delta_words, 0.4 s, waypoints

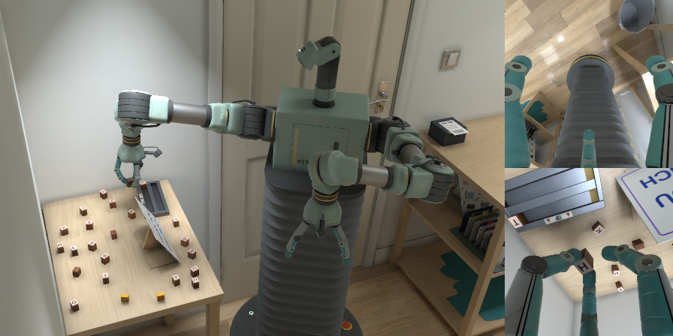R -379 1217 1704, -8 100 -6, -45 -9 -89, 27, tips 0 -20 147, 23 14 147, -16 10 147. L 204 1003 1144, 0 100 0, -93 0 -37, 142, tips 0 82 147, 71 -41 147, -71 -41 147. Base. Camera 1361, 2 56 83, 100 -4 0

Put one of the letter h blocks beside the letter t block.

R right 24 down 73 away 106 cw 16 tipleft 1 close 15t500505498i499500500m505493497 L left 1 B500500500
